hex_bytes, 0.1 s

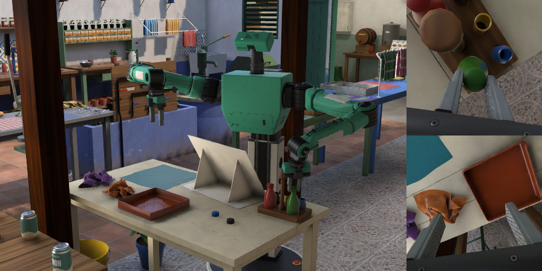R -218 510 2375, 1 100 1, 52 0 -85, 79. L 380 747 2109, -2 95 30, 100 -1 9, 28. Base. Camera 887, 0 24 97, 100 1 0

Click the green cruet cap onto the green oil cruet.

8008008008008008004897FB80A80A800800800FFF800800800
